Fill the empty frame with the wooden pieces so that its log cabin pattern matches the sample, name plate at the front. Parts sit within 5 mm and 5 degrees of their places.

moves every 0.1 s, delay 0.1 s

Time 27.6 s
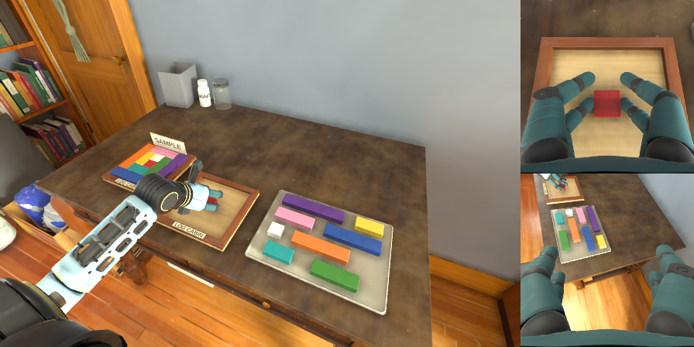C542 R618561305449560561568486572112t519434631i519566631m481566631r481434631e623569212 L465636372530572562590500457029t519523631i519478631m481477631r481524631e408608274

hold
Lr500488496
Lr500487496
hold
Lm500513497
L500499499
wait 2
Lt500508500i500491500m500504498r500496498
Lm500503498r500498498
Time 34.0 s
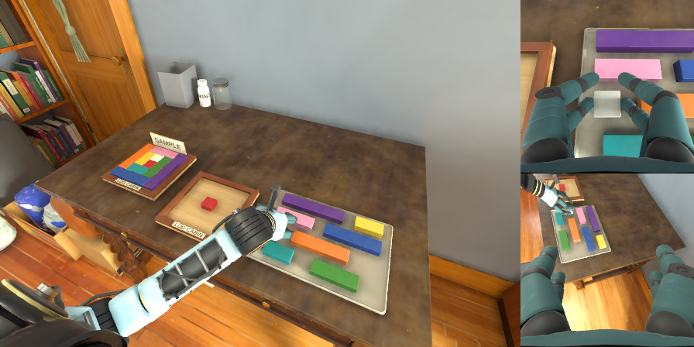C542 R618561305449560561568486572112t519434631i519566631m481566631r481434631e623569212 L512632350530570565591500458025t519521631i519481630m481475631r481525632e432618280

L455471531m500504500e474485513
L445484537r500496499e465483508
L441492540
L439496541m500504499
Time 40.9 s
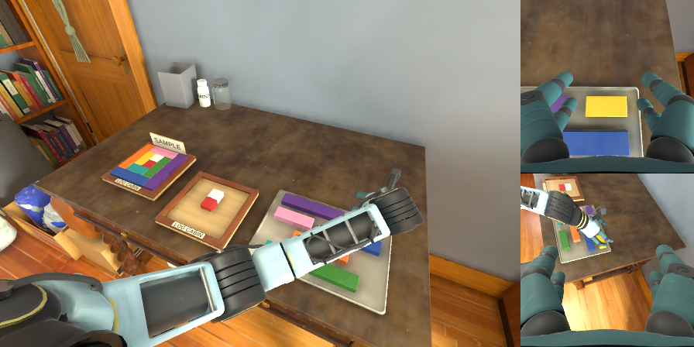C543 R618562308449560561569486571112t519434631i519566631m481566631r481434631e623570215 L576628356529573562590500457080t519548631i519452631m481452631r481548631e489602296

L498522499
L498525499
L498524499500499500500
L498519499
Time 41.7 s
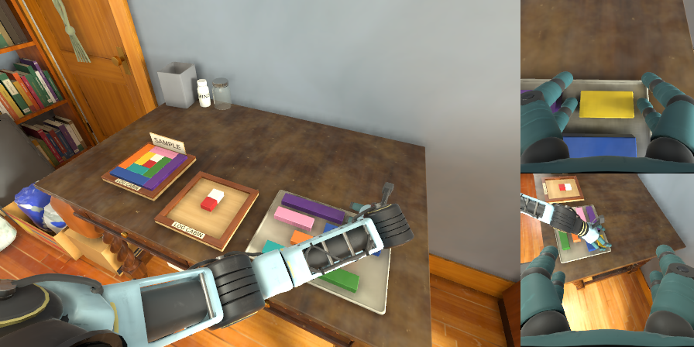C543 R618562308449560561569486571112t519434631i519566631m481566631r481434631e623570215 L576639356529573563591500458080t519548631i519452631m481452631r481548631e489603294

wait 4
L498499500
hold
hold
L498499499t500495500i500505500m500505500r500494500
hold
L498499498t500495500i500505500m500505500
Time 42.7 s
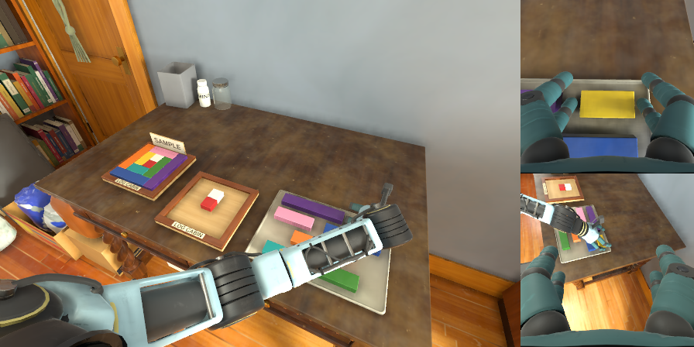C543 R618562308449560561569486571112t519434631i519566631m481566631r481434631e623570215 L576639356529573563591500458079t519547631i519452631m481453631r481547631e488603294

Lt500499500i500502500m500501500r500498500
L498499499t500491500i500514500m500514500r500486500
Lt500481498i500529496m500529496r500471496
Lt500473495i500539490m500541490r500459490
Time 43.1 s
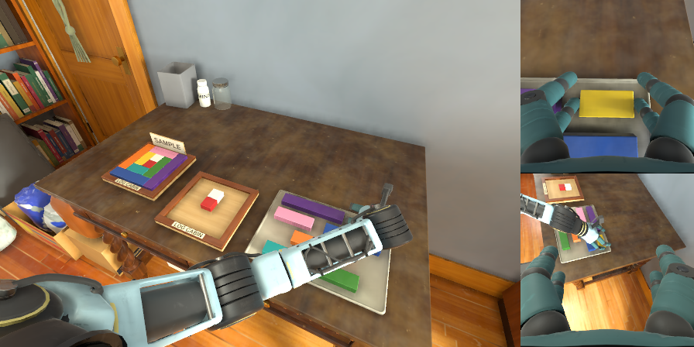C543 R618562308449560561569486571112t519434631i519566631m481566631r481434631e623570215 L576639356529573563591500458067t519542631i519459631m481457631r481542631e488604294

L499497500t500506500i500492500m500501500r500499500
L498487499m500501500r500501500
L496474500500501500500m500502500e498496507
L487459502500504500500r500499500e488500512
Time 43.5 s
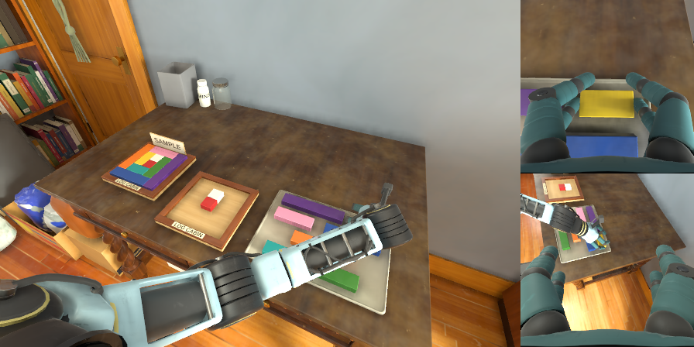C543 R618562308449560561569486571112t519434631i519566631m481566631r481434631e623570215 L576639356528573563591500458035t519529630i519478629m481458631r481541631e488604294

L474453505500509500500m500504500r500498500
L458460510500515500500r500497500
L443473513500521500500
L434486515500525500500r500496499
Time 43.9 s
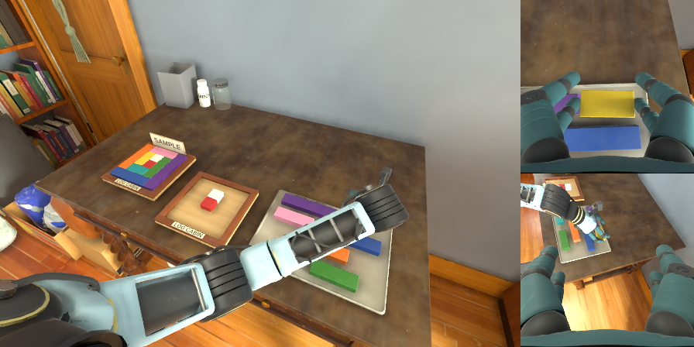C543 R618562308449560561569486571112t519434631i519566631m481566631r481434631e623570215 L570626357533573560588500452064t519540631i519460631m481458631r481543631e482605298

L429493516500527500500m500505499e425515515
L428496516500528500500r500495499e423508514
L427498515500528500500r500495500
L427498515500528500500m500505500
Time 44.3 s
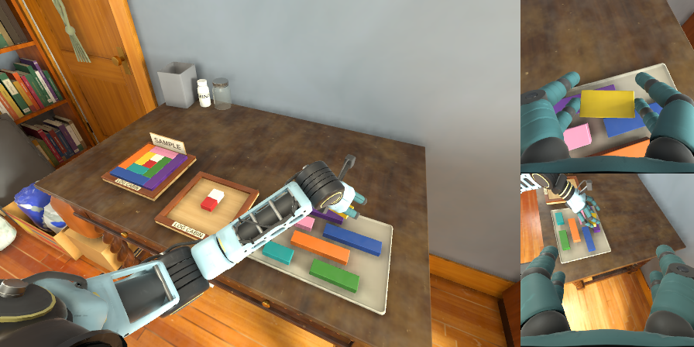C543 R618562308449560561569486571112t519434631i519566631m481566631r481434631e623570215 L551623362547573549572500431065t519541631i519460631m481458631r481543630e461611302

L427498515500528500500r500494500
L427498516500528500500
L427498516500528500500m500506500r500493500
L427498516500528500500r500493500
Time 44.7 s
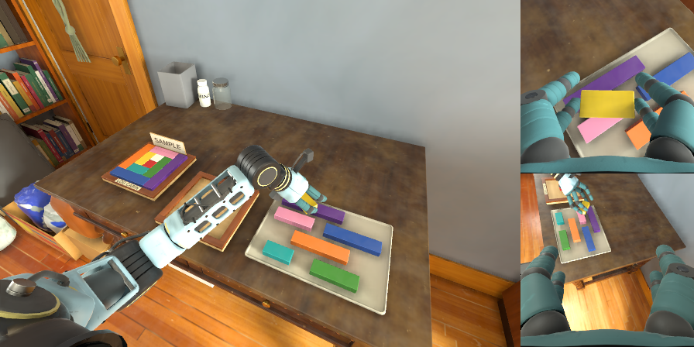C542 R617561305448560561568486572112t519434631i519566631m481566631r481434631e623569211 L532622362558573536552500415065t519541631i519460631m481458631r481542630e439608301

L427498516500528499500m500506501r500493501
L427498516500528499500m500507501r500493501
L427497517500528499500r500493501
L427497516500528499500r500492500
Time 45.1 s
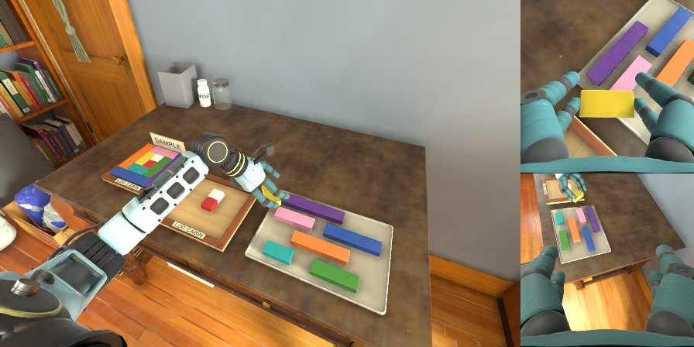C542 R618561305448560561568486572112t519434631i519566631m481566631r481434631e623569211 L511622366566573518526500403065t519541631i519460631m481458631r481542631e425603301

L427498516500528499500m500508500r500492500
L427498516500528499500
L427499516500528500500
L427500516500528500500
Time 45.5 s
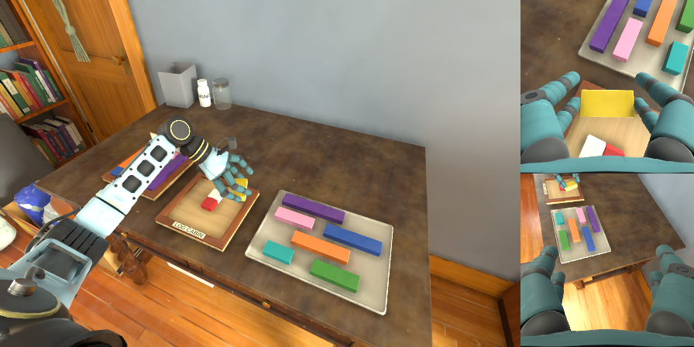C542 R618561305449560561568486572112t519434631i519566631m481566631r481434631e623569211 L487622371568573495493500400065t519541631i519460631m481458631r481542631e420596304

L430504515500527500500m500509499r500491499
L441512511500522500500
L454519507500517500500
L471518503m500509499
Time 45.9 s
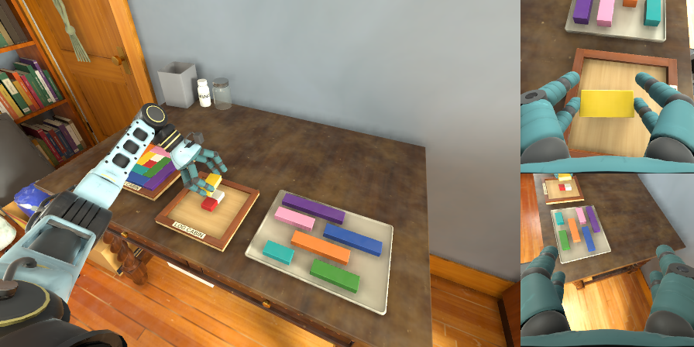C543 R618561305449560561568486572112t519434631i519566631m481566631r481434631e623569211 L466623376565573477466500406065t519541631i519460631m481458631r481542631e423587313

hold
Lm500510499r500490499
Lr500490499
Lr500490500
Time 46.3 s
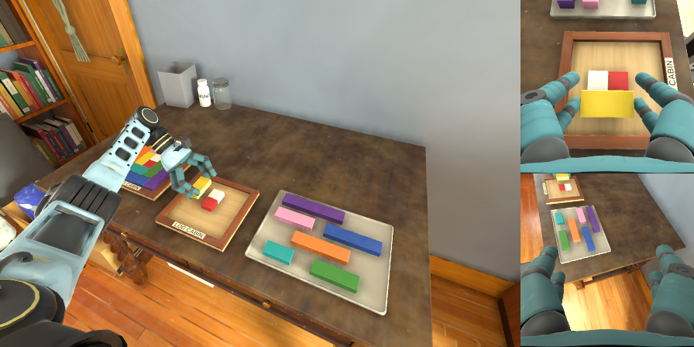C543 R618562308449560561569486571112t519434631i519566631m481566631r481434631e624570214 L459629380562573471458500409065t519541631i519460631m481458631r481542631e427584320

Lm500510500
L500500499r500489500
Lm500511500
L500503499
L501509499
L502514498
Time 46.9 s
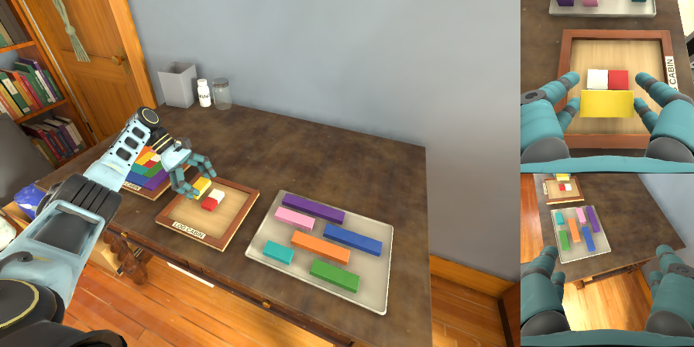C543 R618562308449560561569486571112t519434631i519566631m481566631r481434631e624570214 L459629381562573471458500409065t519541631i519460631m481458631r481541631e427584320

L502517498
L502516498m500512499
L502513498r500488499
L502510497
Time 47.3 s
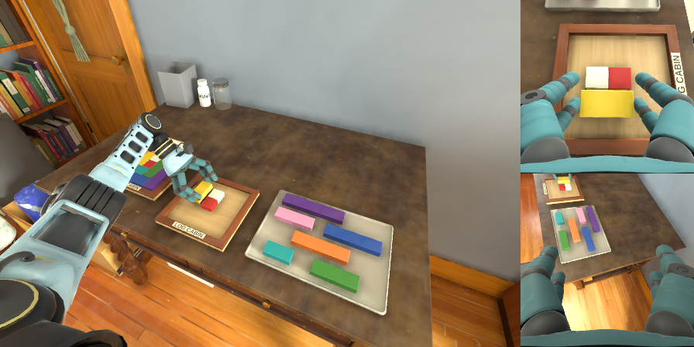C543 R618562308449560561569486571112t519434631i519566631m481566631r481434631e624570214 L460634381562573471458500409065t519541631i519460631m481458631r481542631e429584320

L502508497
hold
L501503498m500513499
Lr500487499
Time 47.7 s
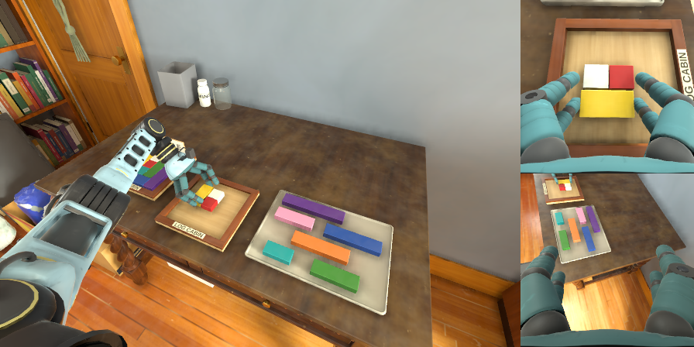C543 R618562308449560561569486571112t519434631i519566631m481566631r481434631e624570214 L460637380562573471458500409065t519541631i519460631m481459631r481541631e430585320

hold
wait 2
Lt500506500i500494500m500507500r500493500
Lt500508500i500491500m500503501r500497501
Lt500507500m500502501r500498501
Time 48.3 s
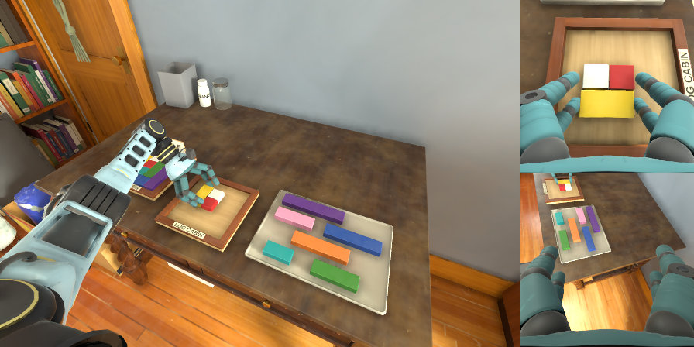C542 R618561305449560561568486572112t519434631i519566631m481566631r481434631e623569211 L460636377562573471458500409067t519542631i519459631m481458631r481542631e430584317

Lm500501501r500499501
Lm500500501r500500501
Lm500499501r500501500
Lm500498500r500502500
Lm500497500r500503500
Lm500495499r500505499
